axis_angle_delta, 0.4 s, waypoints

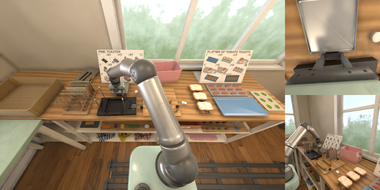R 543 349 851, 0 0 -100, -1 -100 0, 49. Base. Camera 9 150 1481, 64 0 -77, 0 -100 0

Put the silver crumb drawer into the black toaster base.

position: 0.0 0.0 2.3; rotation: 0.45 0.89 -0.07 0.1; gripper: 3.9
